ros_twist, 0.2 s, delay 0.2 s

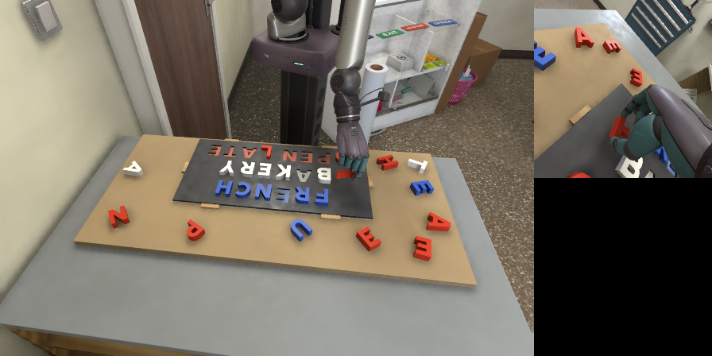R 379 374 78, 0 1 -100, 77 63 0, 21, tips 15 21 124, 14 70 125, 6 45 63, -10 43 56, -22 42 51. Base. Camera 1029 491 682, -60 -36 -71, -50 86 -2

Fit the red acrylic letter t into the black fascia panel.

twist: {linear: {x: 0.027, y: -0.142, z: -0.001}, angular: {x: 0.02, y: -0.03, z: -0.75}}
gripper: {position: 0.006}
thumb: {thumb_x: 0.000, thumb_y: 0.000, thumb_z: 0.000}
index: {index_x: 0.000, index_y: 0.000, index_z: 0.000}
middle: {middle_x: 0.000, middle_y: 0.000, middle_z: 0.000}
ring: {ring_x: 0.000, ring_y: 0.000, ring_z: 0.000}
little: {little_x: 0.000, little_y: 0.000, little_z: 0.000}
cmd_vel: {linear: {x: 0.000, y: 0.000}, angular: {z: 0.00}}
